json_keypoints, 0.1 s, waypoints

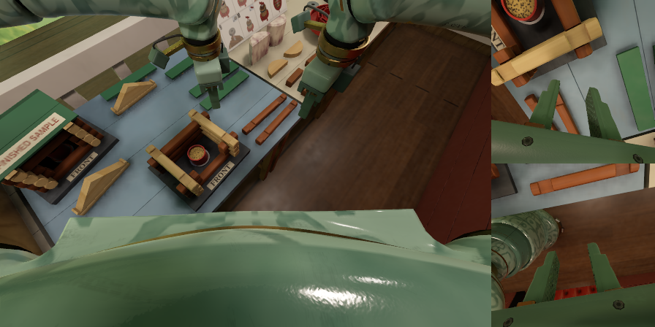R 399 -153 1019, 0 0 -100, 76 -65 0, 36. L 460 70 987, 0 1 -100, 98 19 0, 33. Base. Camera 133 -2 1325, 39 -1 -92, -3 -100 0
{"right": {"points": [398.4, -153.2, 1138.5, 377.4, -134.8, 1018.5, 419.9, -171.0, 1018.5]}, "left": {"points": [460.0, 69.3, 1106.6, 486.0, 75.3, 986.7, 434.2, 65.1, 986.5]}, "base": [0.0, 0.0, 0.000]}

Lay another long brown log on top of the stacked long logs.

{"right": {"points": [398.5, -178.5, 1135.7, 376.9, -161.1, 1015.7, 419.7, -197.0, 1015.7]}, "left": {"points": [468.2, 47.9, 1096.5, 493.5, 55.6, 976.5, 442.8, 40.6, 976.5]}, "base": [0.0, 0.3, -0.001]}
